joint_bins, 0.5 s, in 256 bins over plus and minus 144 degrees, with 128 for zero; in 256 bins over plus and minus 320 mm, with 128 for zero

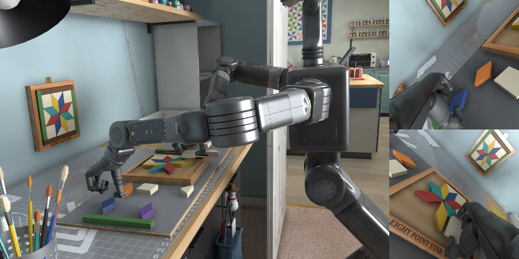R joints 105 13 -108 113 58 -81 106, 431 15 928, 0 -4 -100, 100 0 0, 28, tips 16 18 107, 17 77 108, 6 45 62, -10 43 56, -21 41 51. L joints 96 66 -103 89 85 -43 11, 559 377 912, 0 0 -100, -97 26 0, 25, tips 16 -19 107, 17 -74 108, 6 -44 74, -10 -40 66, -21 -39 60. Torso joints 280. Base. Camera 56 1191 1302, 28 -93 -22, -96 -28 -4

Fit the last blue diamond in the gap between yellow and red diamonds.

127 127 127 127 127 128 128 34 128 128 128 128 128 128 128 128 128 128 128 128 128 128 128 126 128 128 127 127 130 128 61 128 127 128 128 129 128 128 128 128 128 128 128 128 128 128 128 128 128 128
